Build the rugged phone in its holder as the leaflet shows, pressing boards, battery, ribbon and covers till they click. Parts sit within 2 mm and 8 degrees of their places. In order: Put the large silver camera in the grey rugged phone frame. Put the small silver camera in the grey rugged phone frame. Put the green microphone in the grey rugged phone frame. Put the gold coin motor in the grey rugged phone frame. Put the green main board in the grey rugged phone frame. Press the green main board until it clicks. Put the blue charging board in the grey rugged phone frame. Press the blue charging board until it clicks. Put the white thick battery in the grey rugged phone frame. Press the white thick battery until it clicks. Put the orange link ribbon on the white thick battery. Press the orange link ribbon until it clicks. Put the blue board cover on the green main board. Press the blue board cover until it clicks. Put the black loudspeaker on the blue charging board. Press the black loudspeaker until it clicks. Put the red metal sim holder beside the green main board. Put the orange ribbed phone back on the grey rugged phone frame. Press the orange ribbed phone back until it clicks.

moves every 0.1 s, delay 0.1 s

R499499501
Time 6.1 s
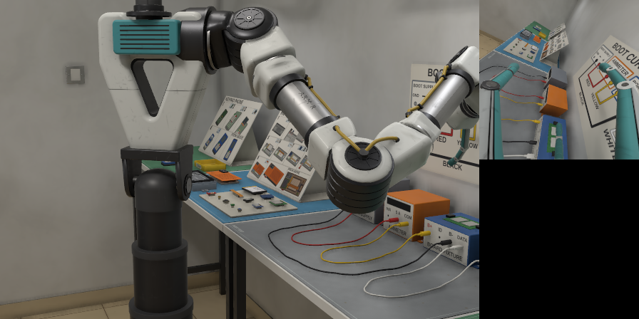C511 R613551603485537592598496518175t500404700i583548700m417548700e549553490

B500501499
B502505497
B504510494
B505515491
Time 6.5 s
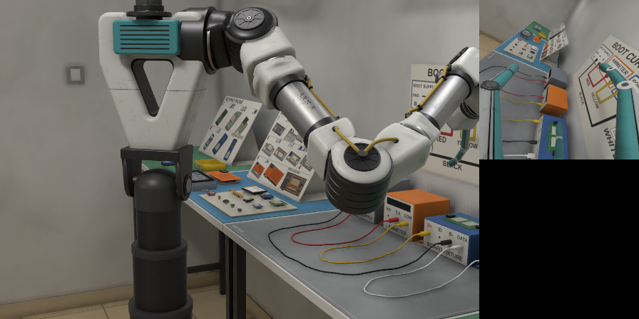C511 R613552603485537592598496517175t500404700i583548700m417548700e548553491

B506520489
B508525486
B511529482
B512533480
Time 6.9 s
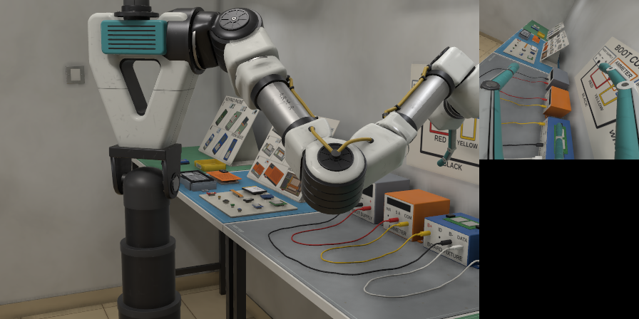C511 R605551603489537592599496513175t500404700i583548700m417548700e538553492

B513537478
B515541475
B517545472
B518549470
